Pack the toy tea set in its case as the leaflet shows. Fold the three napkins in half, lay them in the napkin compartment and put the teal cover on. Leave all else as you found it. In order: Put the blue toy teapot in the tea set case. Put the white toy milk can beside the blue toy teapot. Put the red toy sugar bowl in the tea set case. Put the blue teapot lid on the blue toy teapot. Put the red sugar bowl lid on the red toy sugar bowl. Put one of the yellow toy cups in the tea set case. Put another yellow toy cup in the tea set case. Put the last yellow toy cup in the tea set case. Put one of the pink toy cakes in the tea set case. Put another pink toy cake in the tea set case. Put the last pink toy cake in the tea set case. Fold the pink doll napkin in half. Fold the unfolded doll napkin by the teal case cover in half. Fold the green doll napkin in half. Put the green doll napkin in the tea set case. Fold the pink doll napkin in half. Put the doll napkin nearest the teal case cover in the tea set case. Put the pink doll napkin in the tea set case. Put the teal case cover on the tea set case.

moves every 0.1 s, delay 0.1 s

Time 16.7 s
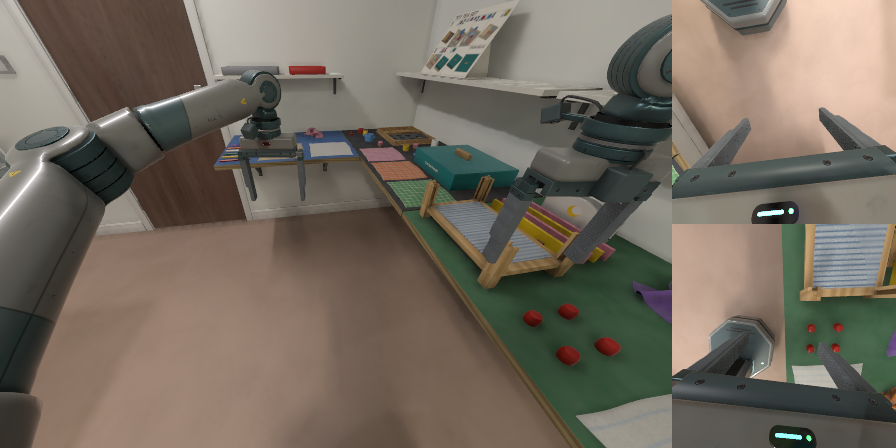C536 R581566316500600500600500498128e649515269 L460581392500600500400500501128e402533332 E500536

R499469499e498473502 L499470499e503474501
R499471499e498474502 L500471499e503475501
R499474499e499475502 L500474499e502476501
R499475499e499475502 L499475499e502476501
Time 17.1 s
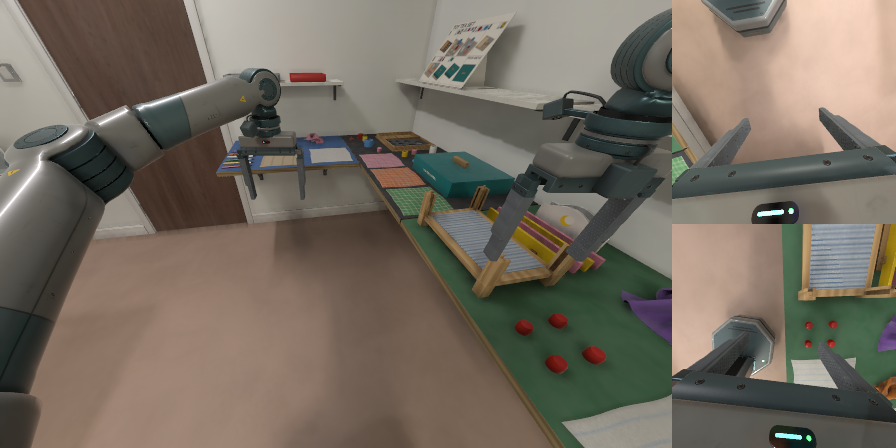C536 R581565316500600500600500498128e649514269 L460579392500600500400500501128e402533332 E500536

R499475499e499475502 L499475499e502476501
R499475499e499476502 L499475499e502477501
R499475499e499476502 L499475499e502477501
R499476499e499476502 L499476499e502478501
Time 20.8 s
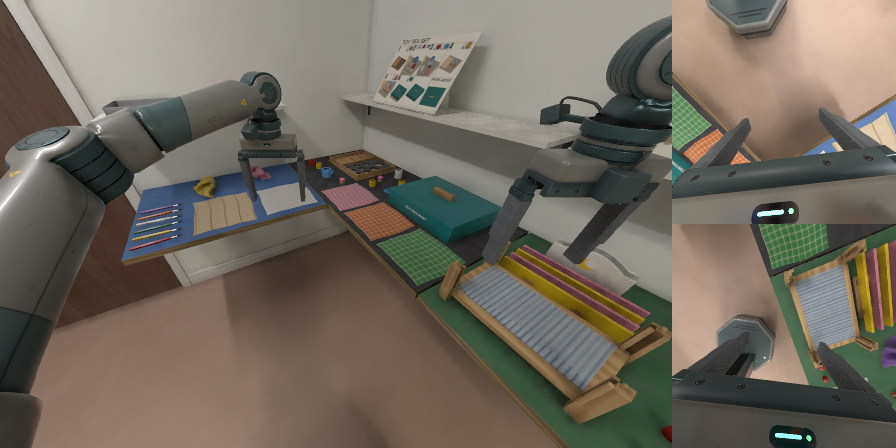C536 R581566317500600500600500498128e651514268 L460581392500600500400500501128e403532328 E500536

B563536469
B563537469
B563536468
B563536468
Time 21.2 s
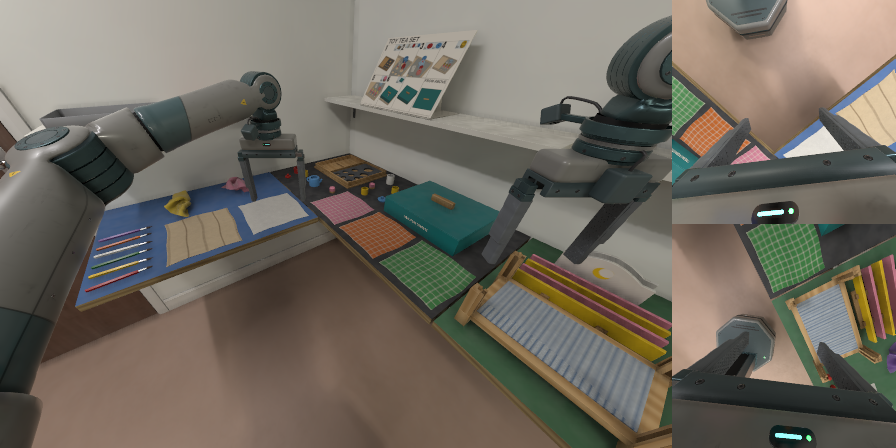C536 R581566316500600500600500498128e651514268 L460581392500600500400500501128e403532328 E500536

B563536468
B562536468
B562535469
B561535470
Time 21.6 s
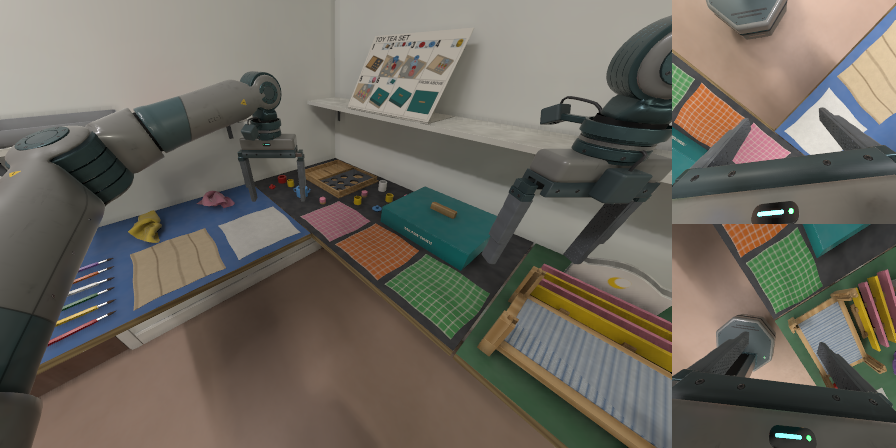C536 R581566316500600500600500498128e651514267 L460581392500600500400500501128e403532328 E500536

B560535470
B558534470
B557533471
B555532473
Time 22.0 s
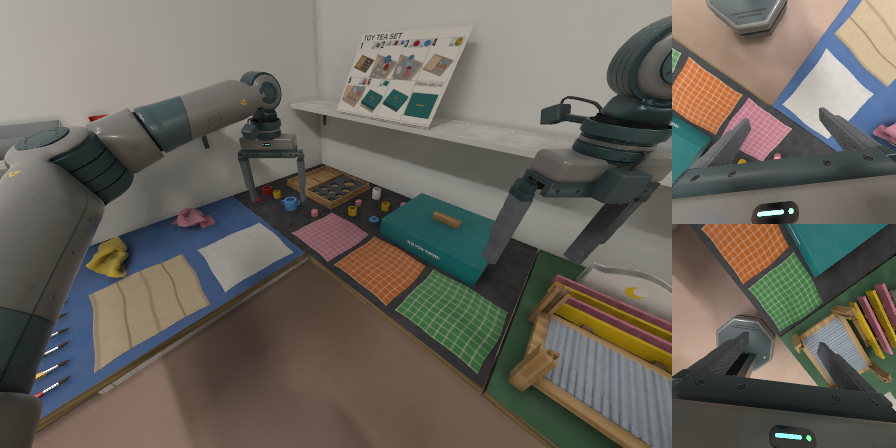C536 R581566316500600500600500498128e651514267 L460581392500600500400500501128e403532328 E500536

B553530473
B551529474
B549529475
B547528477
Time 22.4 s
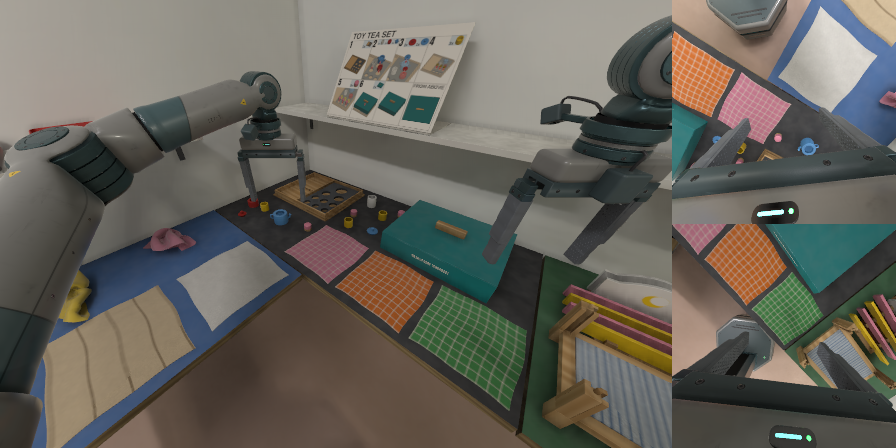C536 R581566316500600500600500498128e651514268 L460581392500600500400500501128e403532328 E500536

B544526478
B541524479
B539522480
B536521482
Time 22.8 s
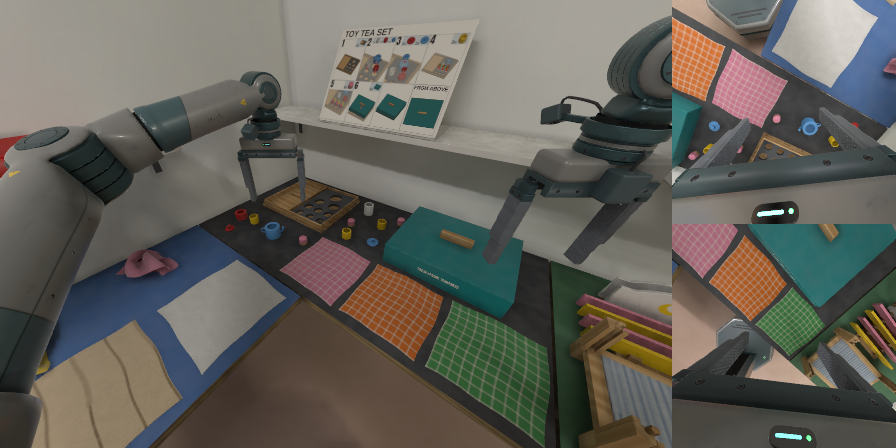C536 R581566316500600500600500498128e651514268 L460581392500600500400500501128e403532329 E500536

B533520483
B529518485
B526515487
B523513489
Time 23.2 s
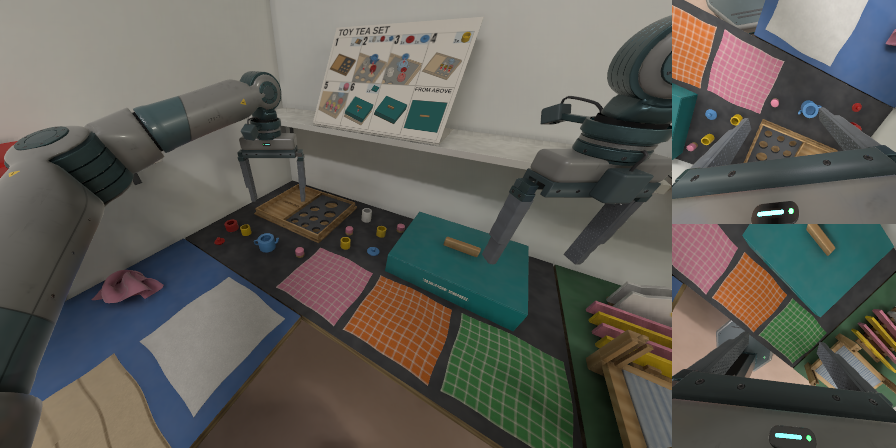C536 R581566316500600500600500498128e650514268 L460581392500600500400500501128e403532330 E500536

B520512490
B516510491
B513508493
B509506495
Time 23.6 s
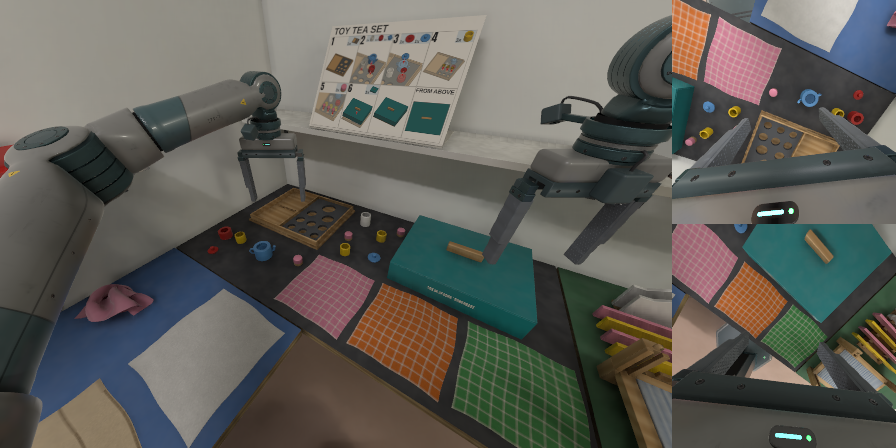C536 R581566316500600500600500498128e650514268 L460581392500600500400500501128e402532331 E500536

B506503497
hold
hold
hold
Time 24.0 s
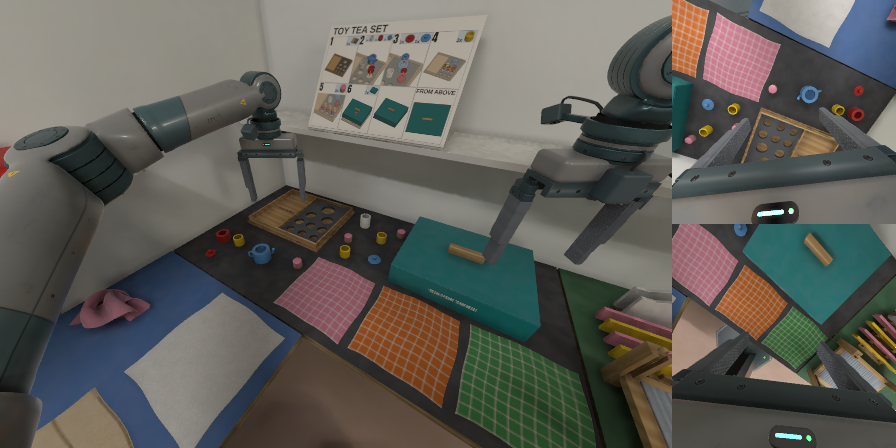C536 R581566316500600500600500498128e649514269 L460581392500600500400500501128e402532332 E500536

hold
hold
hold
R499497499
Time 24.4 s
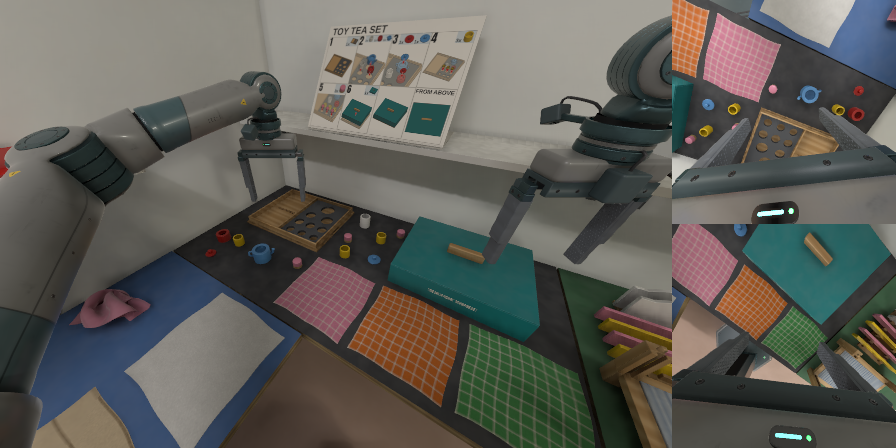C536 R581566316500600500600500498128e650514269 L460581392500600500400500501128e402532332 E500536

R499493498e499494502 Le501499501
R499488499e499489502 L499500498e500496502
R499484499e499484502 Le499494502
R499481499e499482502 Le498493502
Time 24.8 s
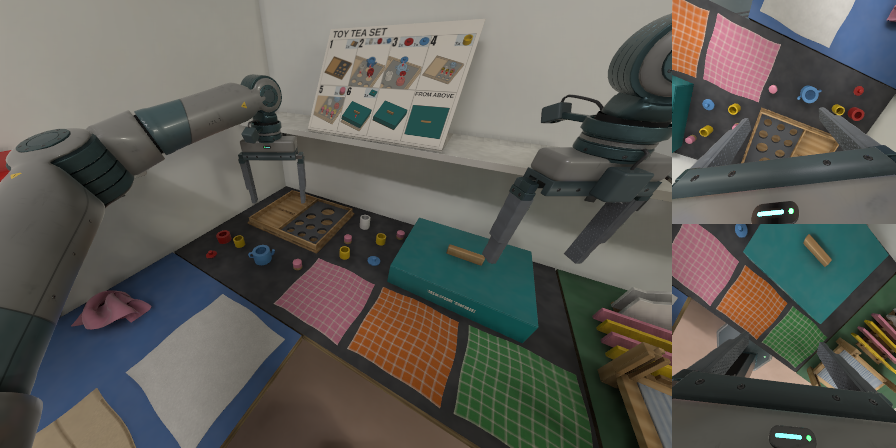C536 R581566316500600500600500498128e649514269 L460583392500600500400500501128e402533332 E500536

R499478499e499479502 Le498492502
R499477499e499477502 Le498491502
R499476499e499477502 Le498491502
R499477499e499478502 L499499499e499491502
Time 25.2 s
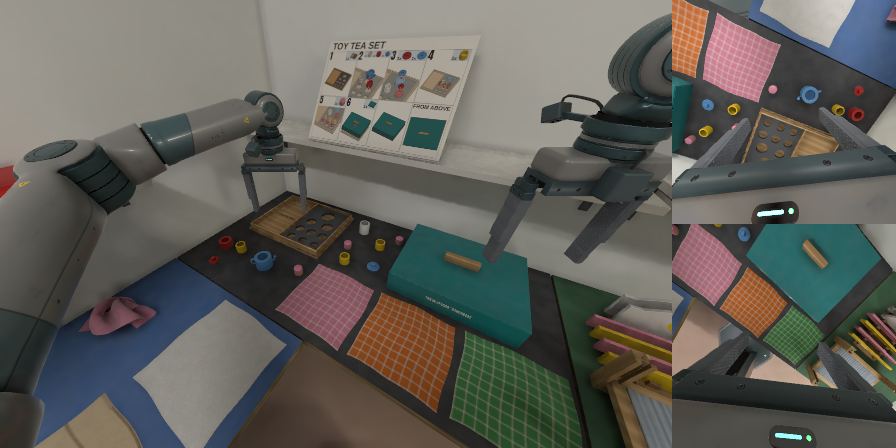C536 R581566316500600500600500498128e649513269 L460592392500600500400500501128e400538332 E500536

R499478499e499479502 Le499491502
R499480499e500480502 Le500491502
R499483498e500483502 Le500493502
R499488498e500488502 L499498499
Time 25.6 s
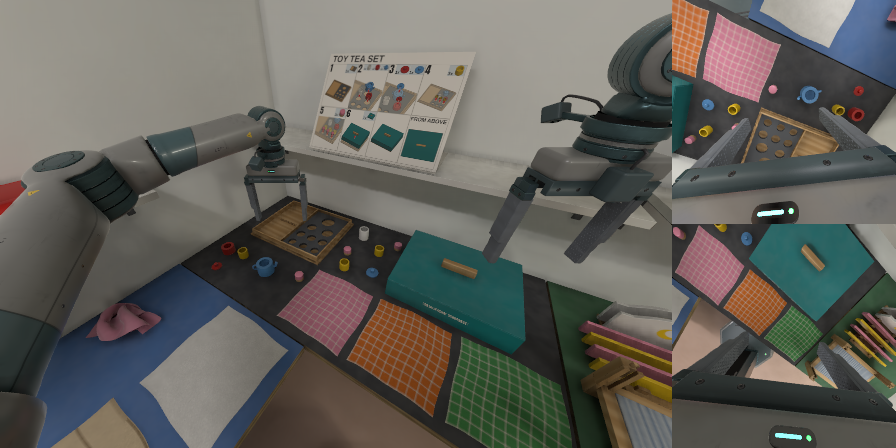C536 R581566316500600500600500498128e649514269 L460599392500600500400500501128e399542333 E500536

R499493498
R499496499
hold
hold
hold
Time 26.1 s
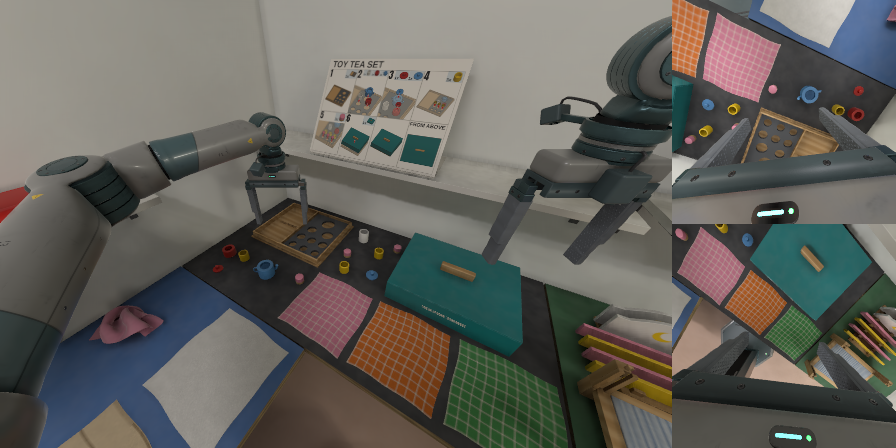C536 R581566316500600500600500498128e649514269 L460601392500600500400500501128e399543333 E500536

hold
L497499498 B500499499
L493499497500499500500 B501498497
R500499499 L489499495 B502497495
L486499494500498500500 B502496493
